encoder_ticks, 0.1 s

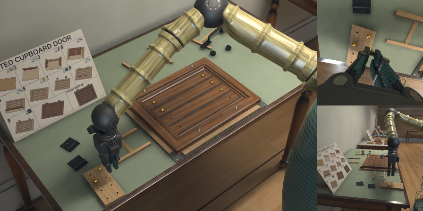R joints 109 8 58 88 -68 -63 -80, 755 133 88, 1 0 -100, -52 -86 0, 13. Torso joints 608. Base. Camera 200 982 1361, 29 -65 -70, -91 -41 1
3292,2137,2705,3048,1279,1331,1141,13,608,0,0,2048

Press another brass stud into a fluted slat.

3320,2191,2694,3109,1277,1335,1131,7,608,0,0,2048
